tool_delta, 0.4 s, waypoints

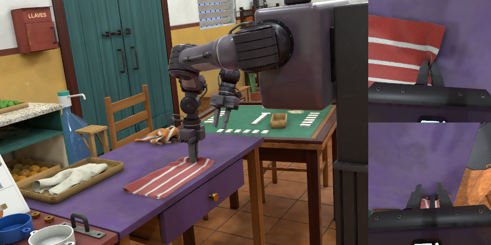R 97 445 1696, -31 90 -30, 81 8 -58, 30. L -19 525 1544, -4 100 -5, 54 7 84, 7. Base. Camera 1341, -3 24 97, 99 11 0

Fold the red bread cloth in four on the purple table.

R500500500 L499488480495499500493 B500500500
